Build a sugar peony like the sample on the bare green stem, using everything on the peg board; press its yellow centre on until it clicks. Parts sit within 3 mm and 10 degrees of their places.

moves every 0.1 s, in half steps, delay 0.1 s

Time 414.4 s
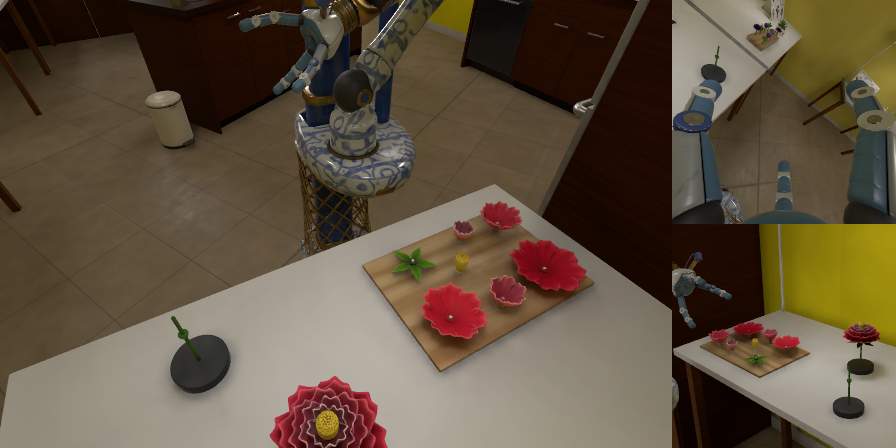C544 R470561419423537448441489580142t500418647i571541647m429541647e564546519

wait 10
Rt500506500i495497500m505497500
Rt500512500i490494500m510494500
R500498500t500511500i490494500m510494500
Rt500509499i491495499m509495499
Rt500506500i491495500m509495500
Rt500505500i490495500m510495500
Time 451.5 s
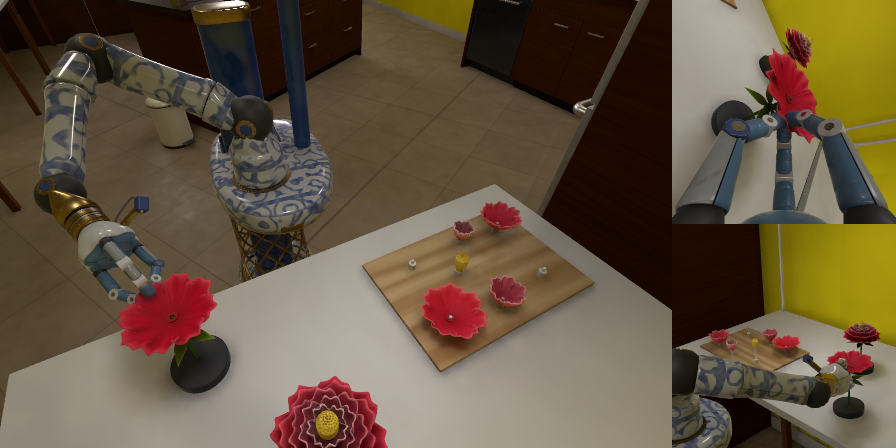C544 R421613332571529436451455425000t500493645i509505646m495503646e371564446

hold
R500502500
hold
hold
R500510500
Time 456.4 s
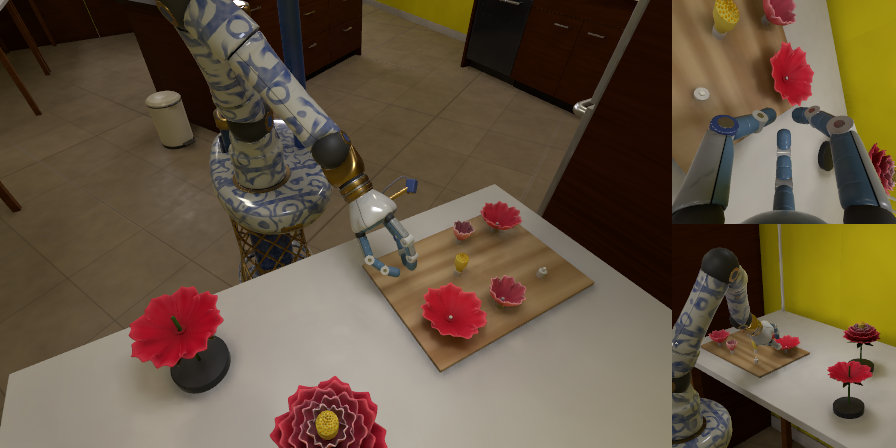C544 R529629354550564442457461419022t500481646i517510647m484509647e442531411

R524530488e498548436
R514520490e493536456
R509512494e492526471
Re494514485
R499502498
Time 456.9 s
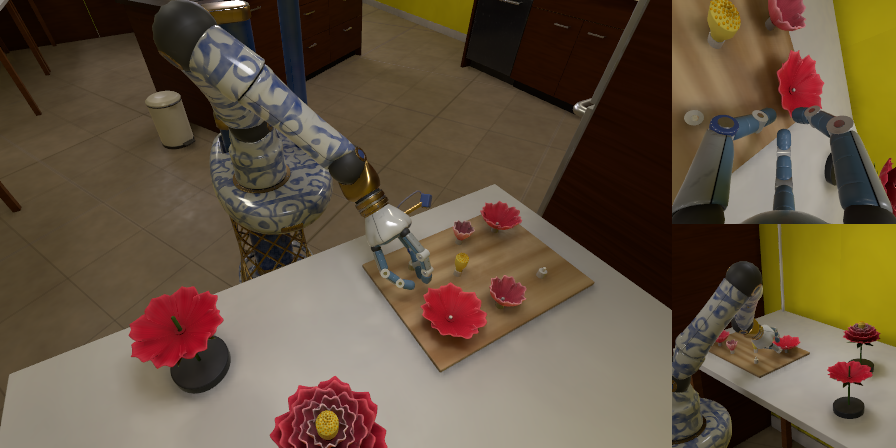C544 R534635352550564442457461419022t500481646i517510647m484509647e443541397

hold
hold
R506508492
R513516486
R518522481e505536464
R520522480499500498500e499546457
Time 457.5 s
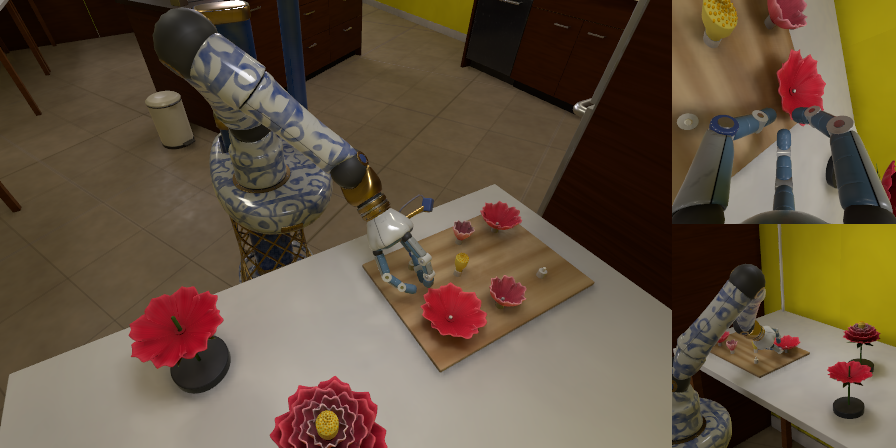C544 R536637350550564442457461419022t500481646i517510647m484509647e444544394

R518520483e501542465
R513518488
R508512492
R505508495e498520486
R503504497e495516489
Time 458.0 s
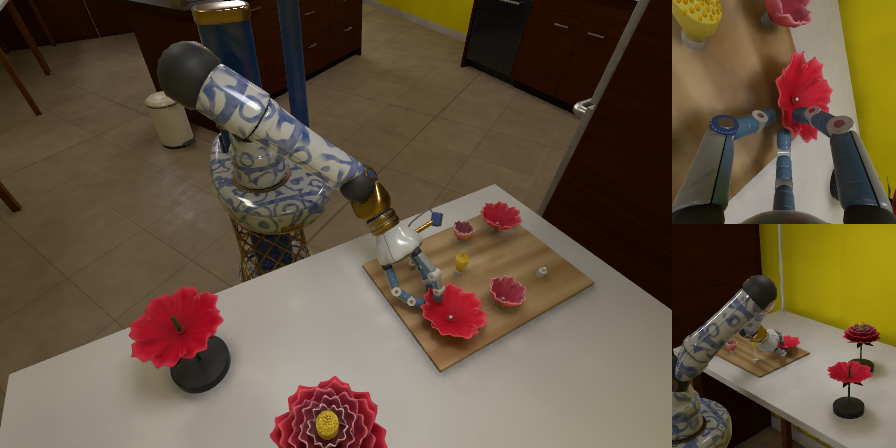C544 R540642346551564442456461419022t500481646i517510647m484509647e445552386

hold
hold
Rt500502500i497498500m502499500
Rt500504500i495497500m504498500
Rt500504500
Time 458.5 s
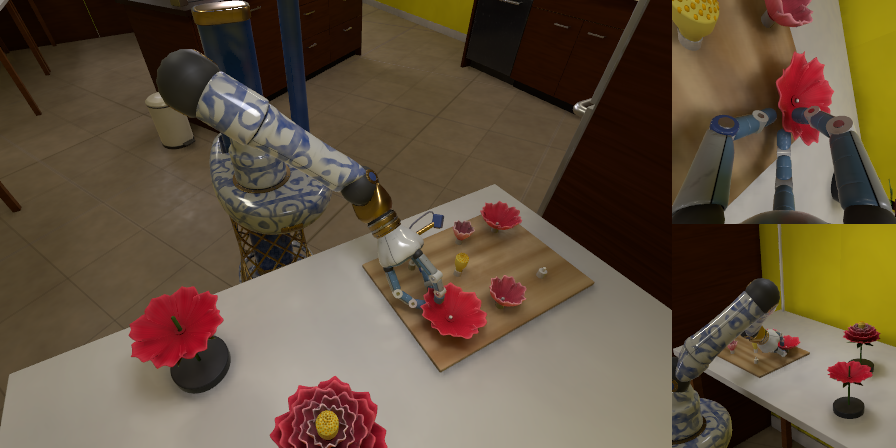C544 R540643346551564442456461419020t500482646i515509647m484509647e444554385

Rt500504500i495497500m504498500
Rt500504500i495497500m504497500
Rt500504500i495497500m504497500
Rt500504500i495497499m505497500
Rt500505500m505498500
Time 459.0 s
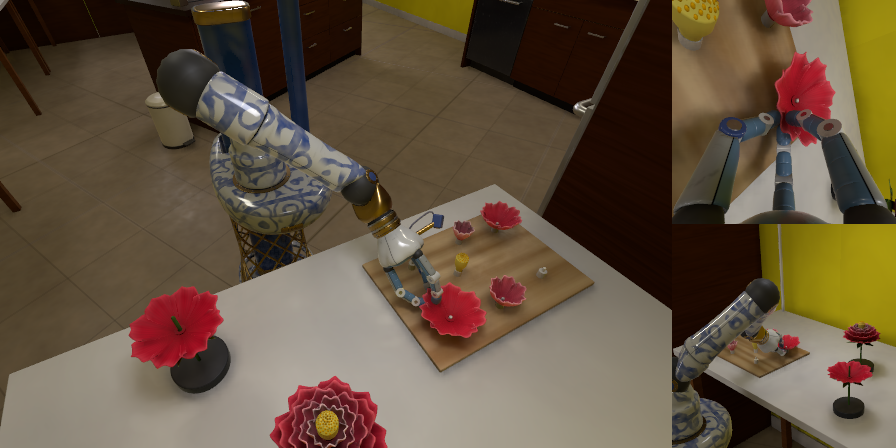C544 R540643346551564442456461419006t500488647i509505647m490505647e444554385

Rt500501500m502500499
Rt500504497i492495495m506497496
Rt500508495i487492492m510494493
Rt500510494i484490490m513493492
Ri485490490m512495493
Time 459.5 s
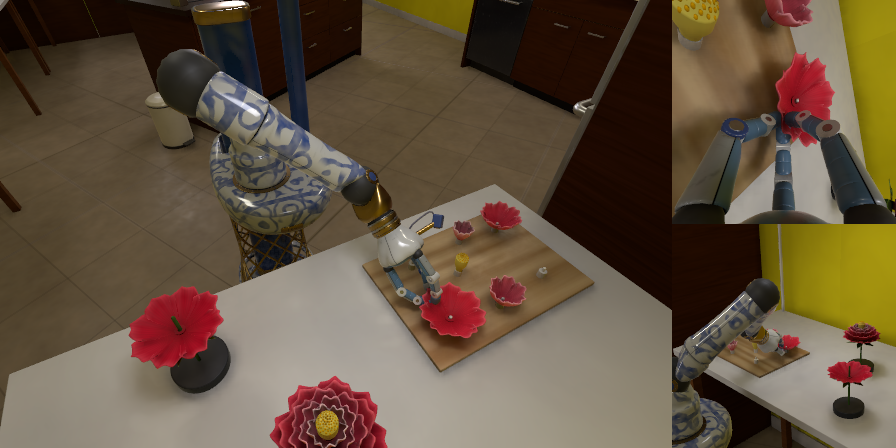C544 R540643346551564442456461419001t500491646i507505647m493502645e444554385

R500496500
R500492500i487490491m511497494
R498486501
R498478501
R500468500
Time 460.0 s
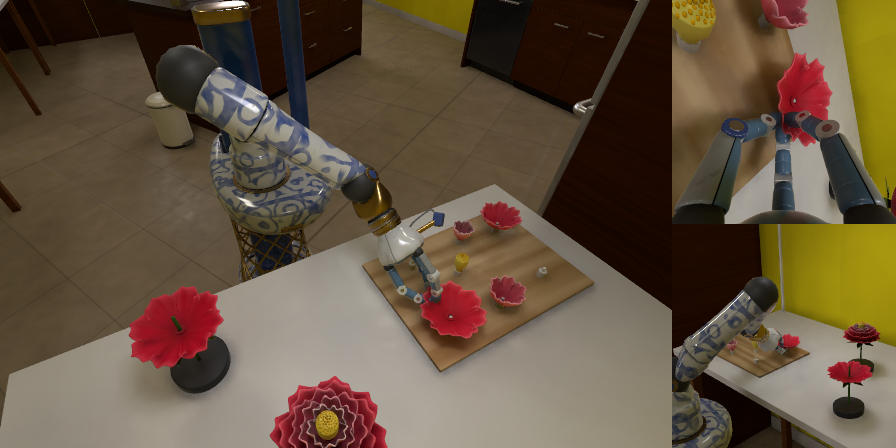C544 R540641346551564442456461419000t500491645i507505647m494502645e444553386

R500462500
R500466500
R500472500
R499482498
Ri487489490m511498494
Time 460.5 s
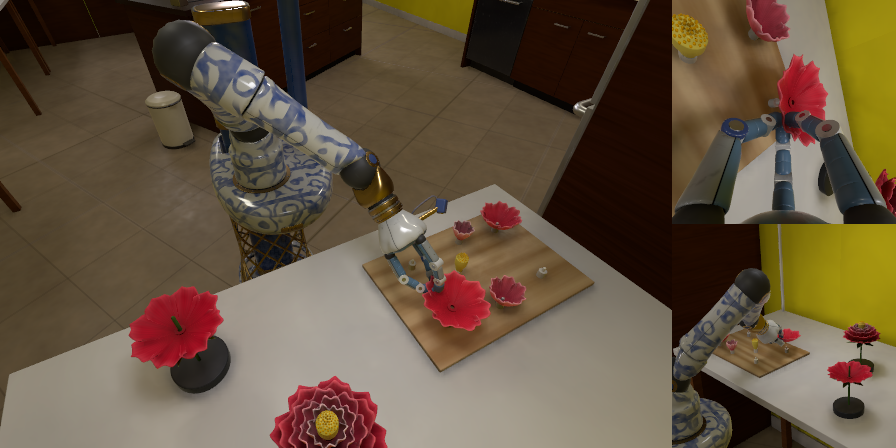C544 R540632346551564442456461419000t500491645i507505647m494502645e443547391

hold
hold
R496484501498502501500
R487468499
R466456496501506502500
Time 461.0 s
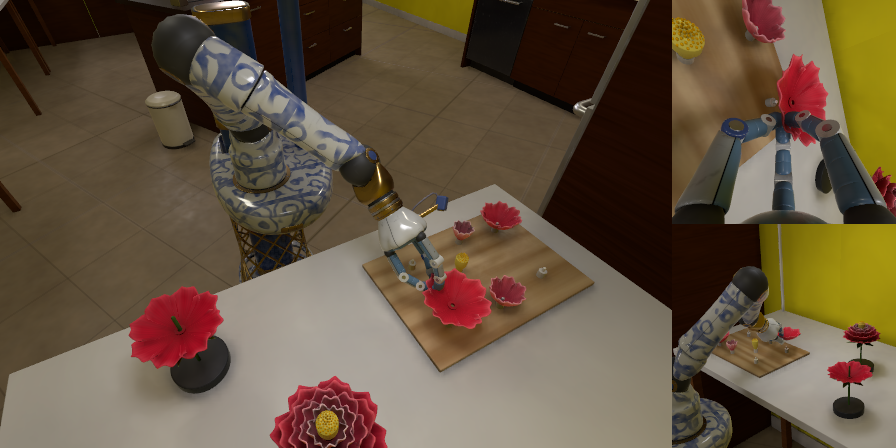C544 R539630346550563441456460420000t500491645i507505647m494502645e443545393

R444450492505508503500i487488490m511499495
R425446489508512506500
R410446488511514510500
R403450486511516510500
R401454484511518510500e478464584
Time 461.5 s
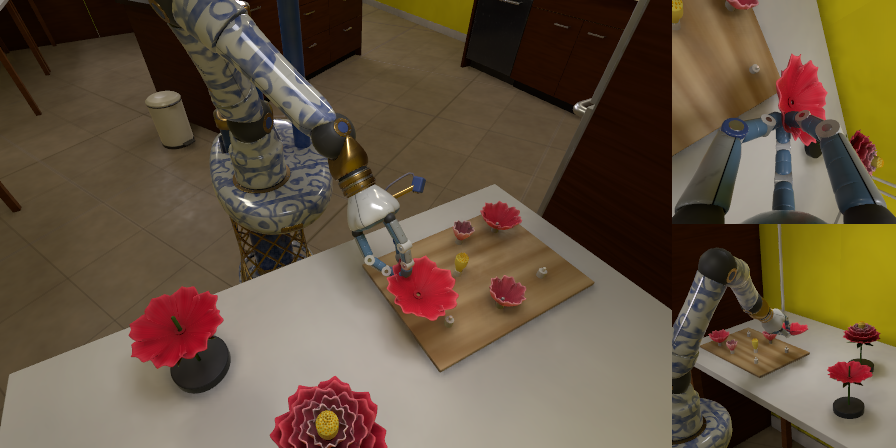C544 R521617344542569441450463422000t500491645i507504647m494502645e439530413

R401460484511518510500e453484551
R397462485509518510500e439496535
R395466486504518509500t501509496m510500496e439500535
R393468486500518506500
R396470488495518503500
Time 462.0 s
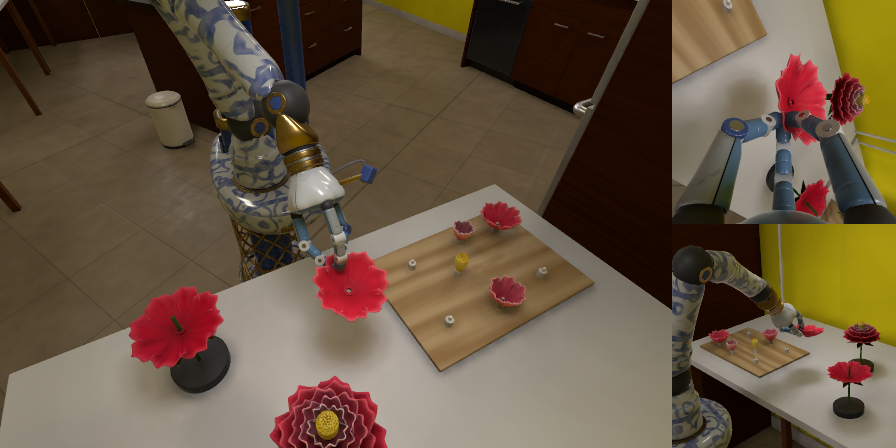C544 R494607341527575440441464428000t500491646i508504647m494503645e427525429

R396474488490518503500
R393478486487516499500
R393480486484516496500
R391482487480516495500
R394486488480514495500
